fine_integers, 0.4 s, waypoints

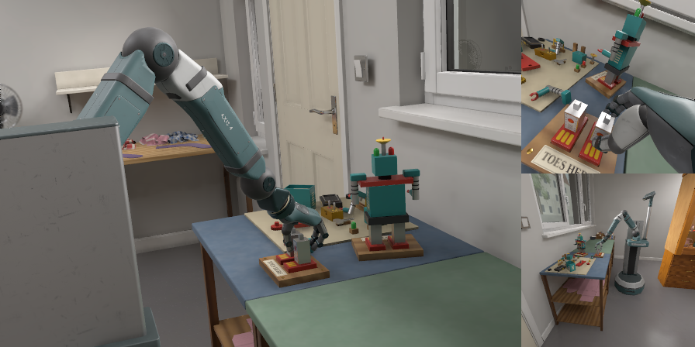R 314 -523 74, 37 -1 -93, -6 -100 -1, 40, tips 15 20 125, 24 74 125, 7 74 125. Base. Camera -954 -79 557, 94 -26 -22, -29 -95 -8
31399,-52252,7425,30838,-954,5871,3957,1507,1962,12465,2372,7427,12522,664,7410,12540,0,0,0

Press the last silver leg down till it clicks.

31382,-52240,9777,30836,-950,5874,3956,1514,1976,12467,2373,7363,12535,668,7393,12540,7,0,2
